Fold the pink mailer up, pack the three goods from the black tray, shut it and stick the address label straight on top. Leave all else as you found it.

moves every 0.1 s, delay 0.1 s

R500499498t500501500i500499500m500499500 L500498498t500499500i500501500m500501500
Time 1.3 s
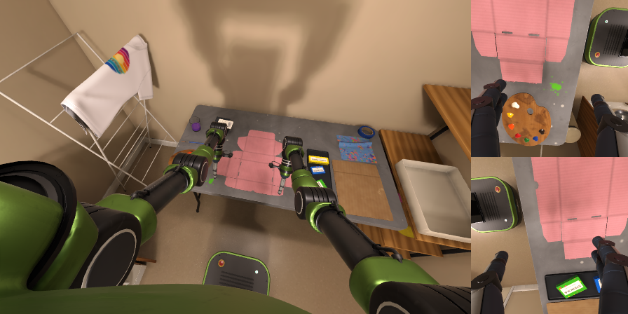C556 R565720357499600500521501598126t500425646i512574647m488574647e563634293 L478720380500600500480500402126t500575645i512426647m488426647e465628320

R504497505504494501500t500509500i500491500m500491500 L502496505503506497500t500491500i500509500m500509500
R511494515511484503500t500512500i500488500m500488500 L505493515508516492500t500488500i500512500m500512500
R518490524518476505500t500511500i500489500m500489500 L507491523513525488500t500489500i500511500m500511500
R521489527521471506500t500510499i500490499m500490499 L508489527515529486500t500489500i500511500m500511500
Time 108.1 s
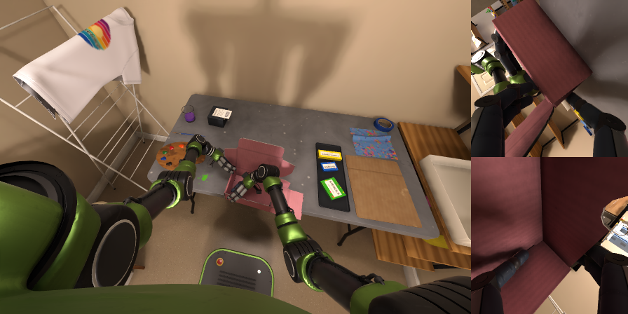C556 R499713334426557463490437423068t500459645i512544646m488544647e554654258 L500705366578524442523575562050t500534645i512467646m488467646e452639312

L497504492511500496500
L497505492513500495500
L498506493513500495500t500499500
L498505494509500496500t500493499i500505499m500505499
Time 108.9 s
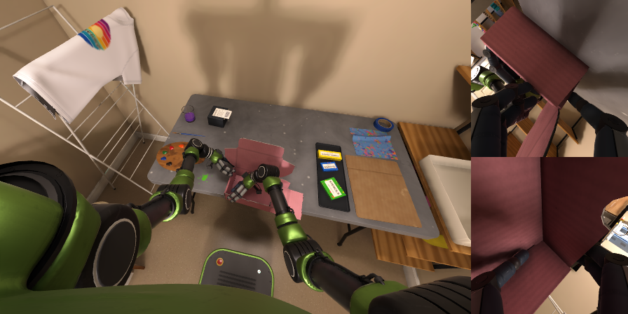C556 R499713334426557463490437423068t500459645i512544646m488544647e554654259 L500705365580529447529559575051t500537645i512465646m488473646e451645302

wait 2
R500508497 L501505500491500504500
R500505497 L502504504483500508500
R501502496498500498500 L503503504484499508500
R504501496499500498500 L502500501491497505500
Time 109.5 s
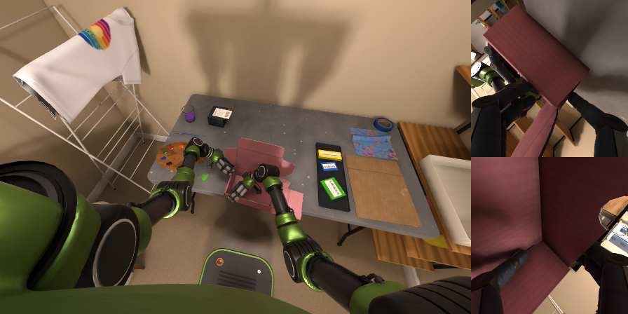C556 R499712334427557463490436423070t500457645i512544646m488544647e554654258 L500706365579527444527566570051t500536645i512465646m488471646e451643306

R506502496501500498500 Lt500494500i500508500m500503500
R507503496502500498500 L500500496499497501500t500494499m500504499
R507505496502500498500t500472494 L499501495i500505500m500503500
R507506497501501498500t500476495 L499502495t500495500i500503500m500499500
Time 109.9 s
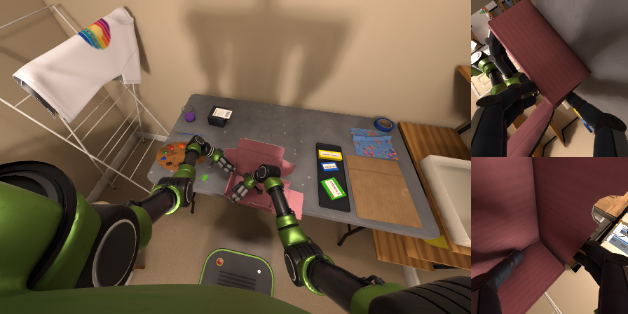C556 R500711332427558463490438422079t500448645i512544646m488544647e555655255 L501705365579526445522572565046t500534645i512470646m488473646e452642306

R506507497500501498500t500479496 L499502494t500498500i500502500
R505507498t500482497 L499503494t500500501i500501500m500497500
Rt500484497 L499506494t500501500i500499500
Rt500485497 L500509495m500498500
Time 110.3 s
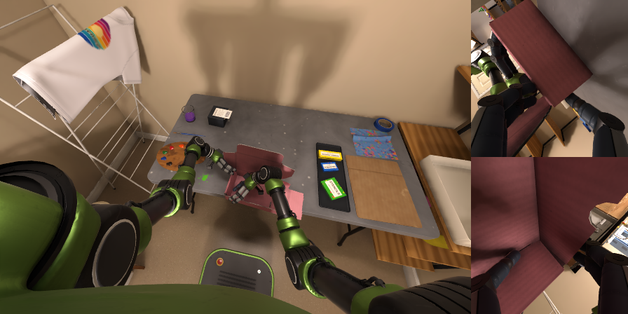C556 R501711332427559465490440420082t500445645i512544646m488544647e556655254 L500705364580526445522573565044t500532645i512471646m488472646e452643305

Rt500487498 L500511496t500501500
R504508498t500488498 L500512496m500499500
R504511498t500490499 L500513496500499501500
R504513497t500491499 L500513495m500499500
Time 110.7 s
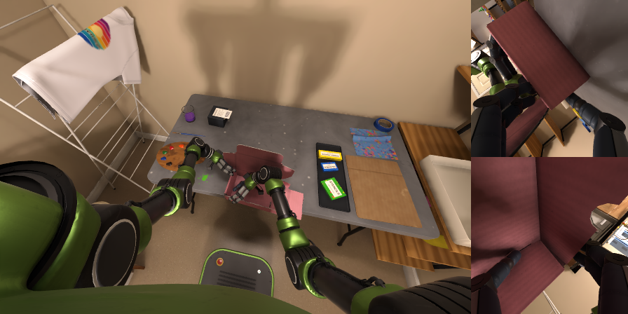C556 R501711332427559465491440420081t500446645i512544646m488544647e556655254 L500707364580525445522573565049t500533645i512465646m488471646e452642306

R503515496t500491499 Lt500499500i500509500
R503516495t500495500i500497500m500497500 L501509495501500500500t500495499i500514499m500503500
R503516494t500512500i500488499m500487499
Rt500523498i500481498m500479498
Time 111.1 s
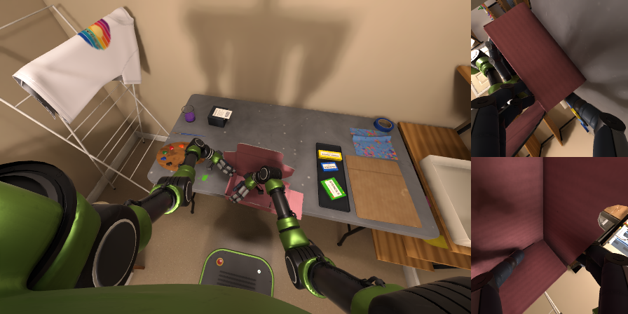C556 R501712333427559466490442419076t500452645i512544646m488546647e556655254 L500709365580525446521574564052t500533645i512458647m488470646e452641308

Rt500518498i500485498m500481498
Rt500512498i500485498m500483498
Rt500504500i500489500m500488499 L500506493
Rt500501501i500493501m500491500
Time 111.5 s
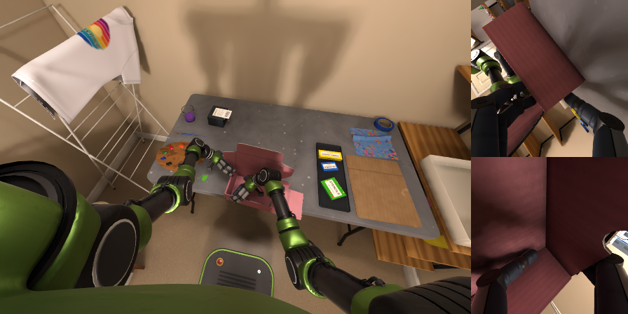C556 R502715331428559465489440421038t500474643i512528645m488530645e555655253 L500709365580525445521574564049t500531644i512456646m488473646e452641307

Rt500486502i500514502m500510501
Rt500479502i500525501m500520501
Rt500480501i500526500m500522500
Rt500477501i500520499
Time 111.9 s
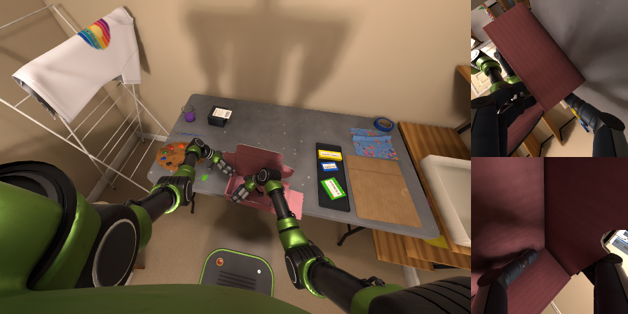C556 R502715331428559464489439421047t500473644i512536647m488536647e555655254 L500709365580525446521574564049t500531645i512457646m488473646e452641307

Rt500475501i500507500m500502500
Rt500473500i500496500m500496500
R501504500t500471500i500492500
Rt500468499i500493500
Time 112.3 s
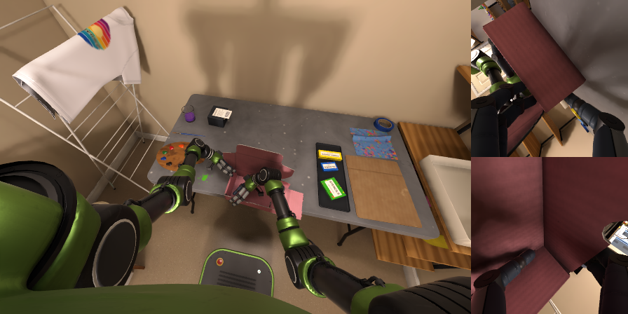C556 R502715332428559464489439421064t500469644i512552646m488547647e555655254 L500709365580525446521574564049t500531645i512457646m488473646e452641308

Rt500467499i500496500
Rt500465498
Rt500463497
Rt500461496
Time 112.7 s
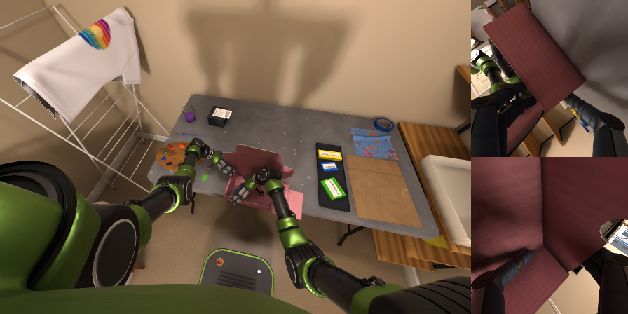C556 R502714332428559464490439421063t500465644i512545646m488545647e555655255 L500709365580525446521574564049t500532645i512457646m488473646e452641308

Rt500460496
Rt500460495
Rt500459495
hold
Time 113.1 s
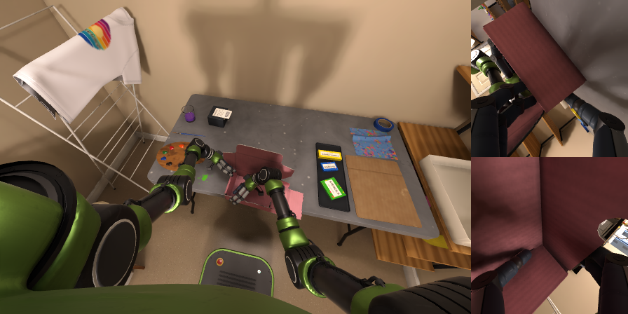C556 R502714332427559464490439421065t500463645i512545646m488545647e555655255 L500709365580525446521574564050t500532645i512458646m488473646e452641309

hold
Rt500460494
hold
hold
Lt500498500
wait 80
R501510501t500487500i500499500 L501500499499500500500t500497500
R501510502t500487501i500495500m500495500 L501493504497499500500
R502511502t500486501 L501489509495496501500
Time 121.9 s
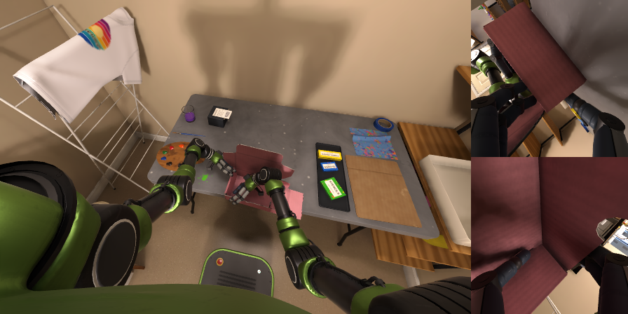C556 R502714332427559464490440421066t500462645i512545646m488545647e555655255 L500708365580525446521574564050t500532645i512459646m488473646e452641309

R502509501t500482501 L500489512496493502500t500496499i500511499
R501508499498500499500t500479501 L497492508498487507500t500495499i500507500m500502500
R501507499t500476501m500496500 L494494503501482512500t500495499i500505499
R501507499497500499500t500475501i500496501 L492496499502479516500t500503501i500498501m500496501
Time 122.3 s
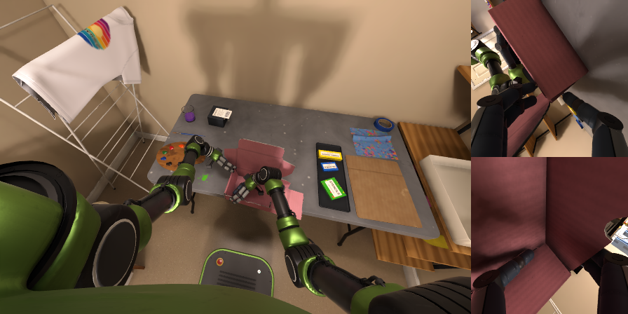C556 R502714333428559464489439421058t500467644i512543646m488543647e555655255 L500705368583525450514578561039t500529644i512471646m488474646e451642306

Rt500473501m500495500 L493494495502478520500
R501508499497500499500t500471500 L496496495501484516500
Rt500470499i500497500 L499497496m500498500
Rt500469499m500496500
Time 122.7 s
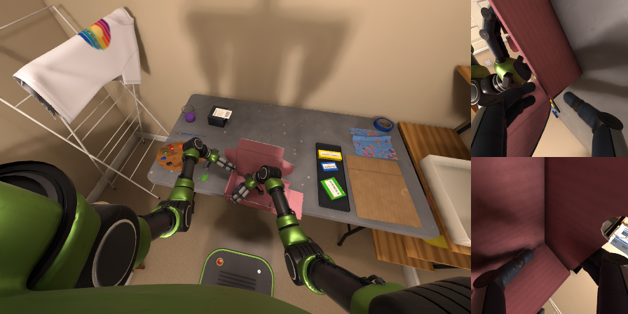C556 R502714333428558463490438422058t500466645i512541647m488541647e555655257 L498704368585543471483576563044t500531645i512470647m488470647e452652288

Rt500468498
Rt500466498 L500501501
R500500501500500500500t500465497m500497499 L500500500500500500500
Rt500463497 L500500500
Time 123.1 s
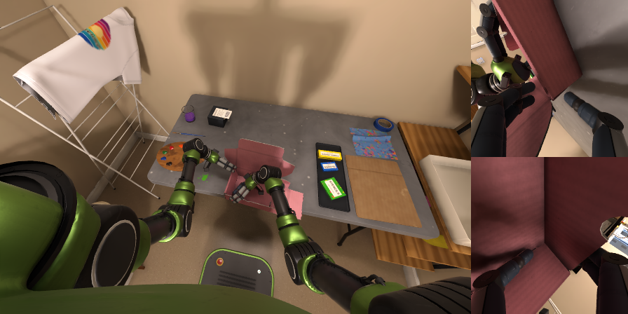C556 R502714333428558463490438422057t500466645i512540647m488540647e555654257 L498704367585545473480575562045t500531645i512470647m488470647e452652287

Rt500464496
Ri500501500m500501500
hold
Rm500503501
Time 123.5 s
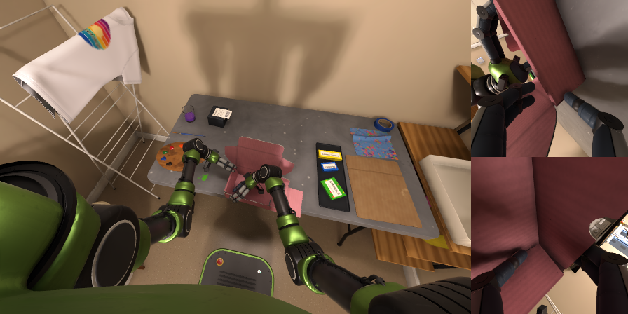C556 R502712333427558463491439422066t500456645i512539647m488538646e555655257 L498704367585545473479575562045t500531645i512470647m488470647e452652286

R501509498t500473497i500501500 L500500499500499502500
R502515497497501498500t500474497m500501500 L500498497500495506500
R502519496496501497500t500475497 L500496493499490513500
R502519495 L501495489499484520500
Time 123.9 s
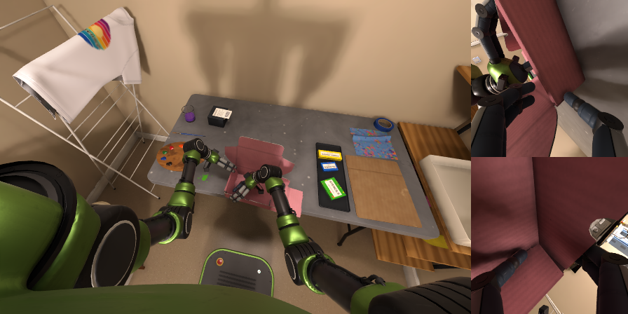C556 R502713334427558463491439422065t500457645i512540647m488540647e555655257 L498703367584549476475575562045t500531645i512470647m488470647e452653285

L502494484499478529500
L504493480499469539500
L505497480501465546500
L507513486503471546500
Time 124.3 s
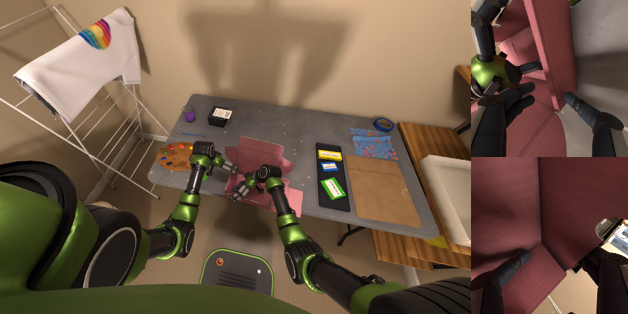C556 R502713335427558464490439421062t500461645i512540647m488540646e555654257 L498702362565576495435559548045t500531645i512470647m488470647e455656274

L507529494504481540500
L506538499501491528500
L503535501499497517500
L501527501
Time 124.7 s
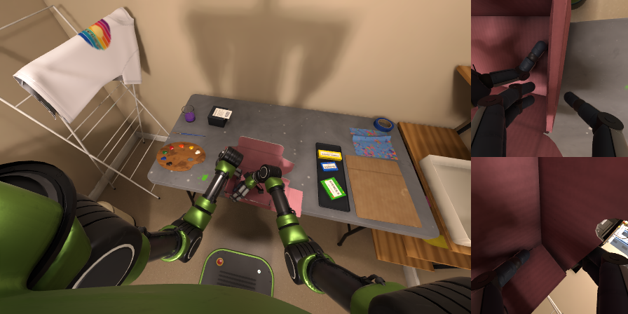C556 R502713335427558464490440421062t500461645i512540647m488540646e555654257 L499710360529595509408525532045t500531645i512470647m488470647e460656272

L500517500
hold
L500503500500500500500
hold
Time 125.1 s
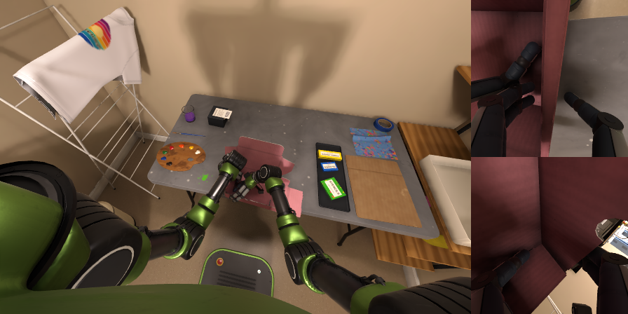C556 R502713335427558464490440421062t500461645i512540647m488540646e555654257 L499717359522597508407519531045t500531645i512470647m488470647e462655274

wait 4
L500501501i500500499
hold
hold
Rt500469497
L501500501
Li500500501
Rt500479500i500498500m500498500
R502516493t500496501 Li500499501
R502516494t500510499i500491499m500491499
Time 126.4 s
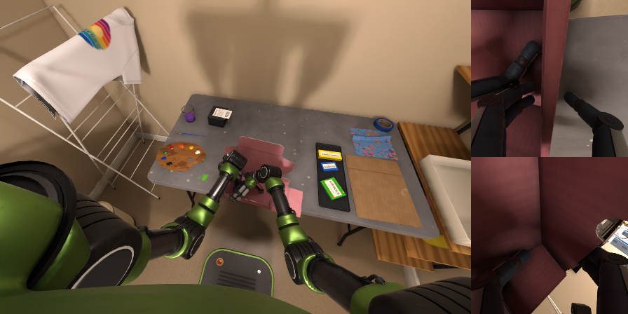C556 R502713335427558465490440421061t500461645i512539647m488540646e555654257 L499717360522597508407519531045t500531645i512470647m488470647e462655274

R502515493t500523495i500481497m500480497 L500500500
R501511494t500528490i500474494m500473494
Rt500513496i500484497m500484497
Rt500508499i500487498m500488498 Li500501500
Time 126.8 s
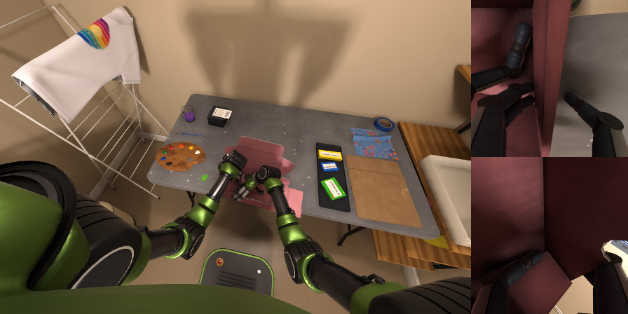C556 R502716333428558462489437423022t500485639i512524644m488524644e555654257 L499717359523597508407519531046t500531645i512468647m488470647e462655273

R501503499t500479507i500511504m500511503
Rt500475507i500518504m500517503 Li500502499
Ri500519503m500518503
Rt500482503i500512501m500512501
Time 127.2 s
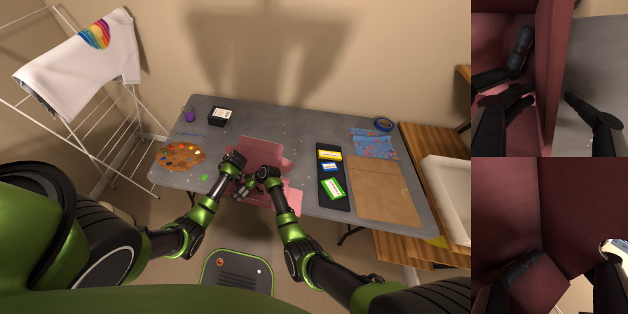C556 R502716333428558462489436424039t500478643i512534647m488534647e555654258 L499717359522597508407519531045t500531645i512470647m488470647e462655273

Rt500480503i500507500m500505500 Li500499500
R500500500500500500500t500478503i500498500m500497500
Rt500476503i500494500m500495500 L500500500
Rt500475502i500493499
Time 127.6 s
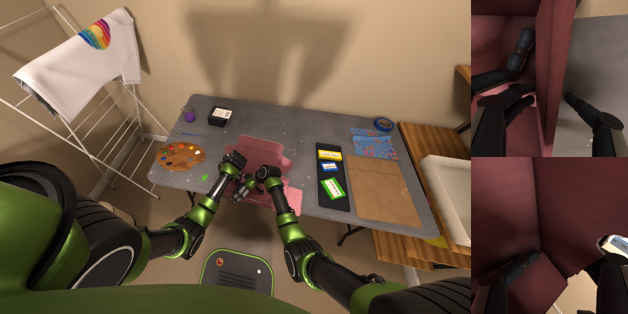C556 R502715333428558462490437423049t500474644i512541647m488539647e555654258 L499717359522597508407519531045t500531645i512470646m488469647e462655274

Rt500475501m500497499
Rt500474501
Rt500474501
Rt500473501
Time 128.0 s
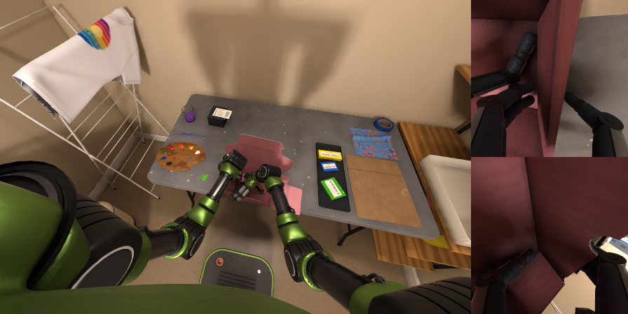C556 R502715334428558462490437423048t500470644i512535646m488535647e555654258 L499717359522597508407519531045t500531645i512470646m488470647e462655274

Rt500472501
R500507499500501499500t500471500 L499500499
Rt500470500
Rt500469500
R500507499500501499500t500468500
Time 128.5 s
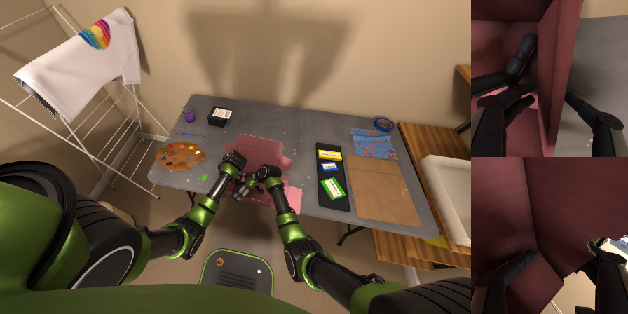C556 R502715334428558462490437423049t500469645i512535646m488535646e555654258 L499717359522597508407519531045t500531645i512470646m488469647e462655274

Rt500467499 L499501500
Rt500466499
Rt500465499
hold
R500508499 Lt500499500m500501500
Rt500465498 L500498502500500499500t500495500i500505500m500505500
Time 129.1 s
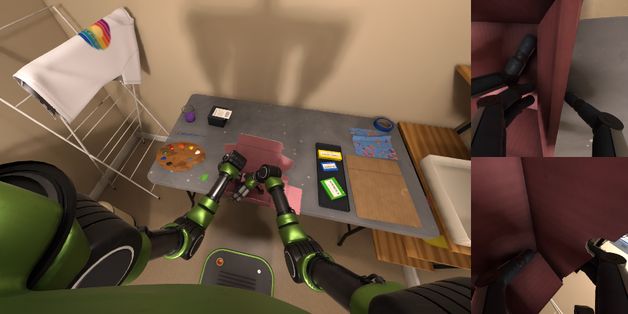C556 R502714334427558463490437423050t500468645i512535646m488535646e555654258 L499717359522597508407519531045t500531645i512470646m488470647e462655274

Rt500464497 L500494506499501497500
L500492509t500495500m500505500
L500494510t500495500i500504500m500505500
L500498508499500499500t500495500i500504500m500505500
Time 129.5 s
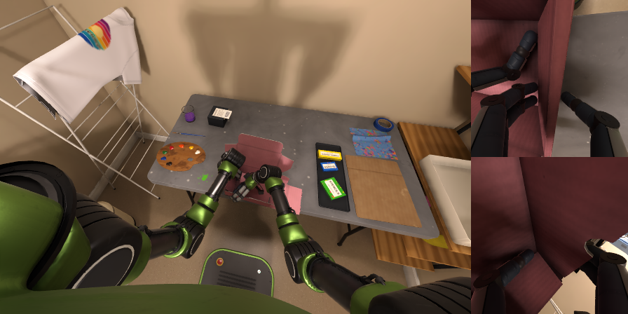C556 R502714334427558463490437423051t500467645i512535646m488535646e555654258 L499715361525597507408521531035t500526645i512474646m488475647e462655275

L499502507t500495500i500504500m500505500
Rt500464498 L498504505t500501500i500504500m500505500
L497506504t500494498i500505499m500506498
L496506502t500482493i500514496m500514495
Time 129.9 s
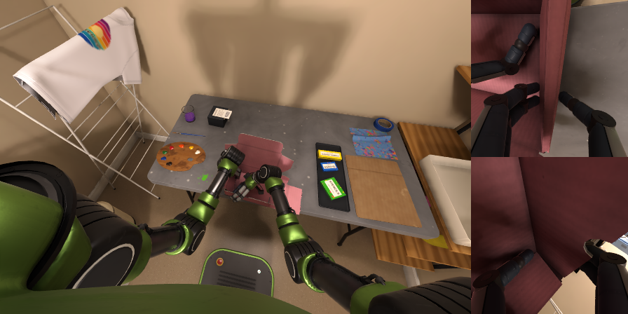C556 R502714334427558463490438423052t500467645i512535646m488535646e555654258 L499715363525596506408522531028t500523645i512478646m488479647e462655277

L496506502t500471485i500521491m500522490
L496505502t500473485i500521491m500522490
L498504501t500475487i500519492m500521491
Lt500478489
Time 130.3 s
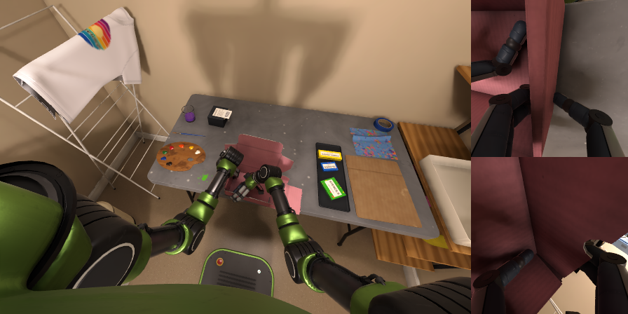C556 R502714334427558463490437423052t500467645i512535646m488535646e555654258 L497717364525597506408522531008t500512640i512487643m488487643e462655277

L499502500t500479490
hold
L499502500500500500500
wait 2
L499501500499500499500
L499500500499500497500
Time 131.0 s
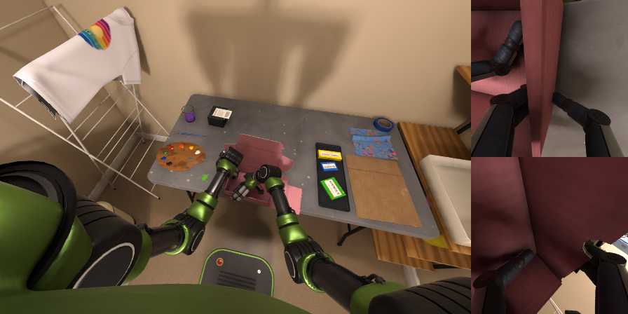C556 R502714334427558463490438423052t500466645i512535646m488535646e555654258 L497717364526596507408522531006t500511641i512487644m488487644e462655277

L498499500499501496500t500479489i500518492m500521491
L498498500499501496500
hold
hold
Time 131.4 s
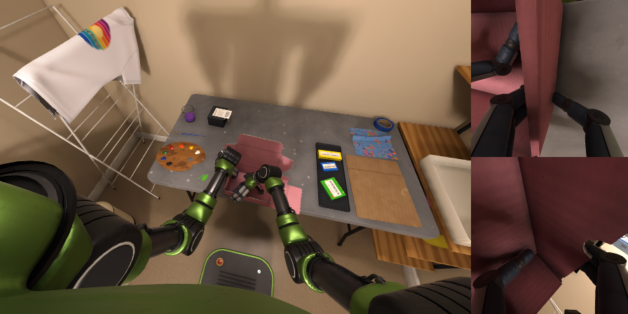C556 R502714334427558463490438423052t500466645i512535646m488535646e555654258 L497717364529596506409526532007t500511641i512487644m488488644e461655277

hold
L500500500501499503500
L500501500502498507500
L500502500502497510500t500478489i500520492m500522490
